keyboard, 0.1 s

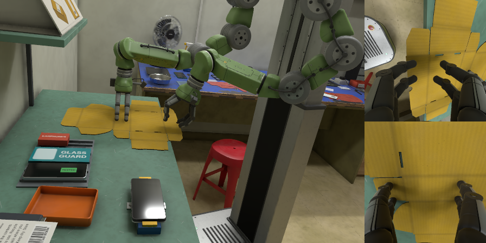R -187 481 1210, -1 100 0, 16 0 -99, 126, tips 18 -74 147, 18 74 147, -18 74 146, -18 -74 147. L 30 448 1102, -35 94 -2, -92 -35 -15, 47, tips 18 37 146, 18 -25 145, -18 -25 145, -18 26 145. Base. Camera 1336, 5 38 92, 99 -13 0

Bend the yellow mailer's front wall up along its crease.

R> x9 L> d4 f4 w9 j2 z21 thumb 0 1 -1 index 0 -5 0 middle 0 -4 0 ring 0 4 0
